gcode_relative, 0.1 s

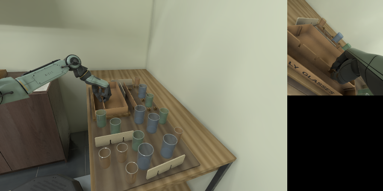R 462 -210 863, -8 -13 -99, 61 -79 6, 0, tips 19 47 148, 30 65 150, 9 66 149, -14 52 67. Base. Camera -159 -619 1331, 84 21 -50, 30 -95 10

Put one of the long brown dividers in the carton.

G91 G1 X-0.4 Y-0.1 Z-0.4
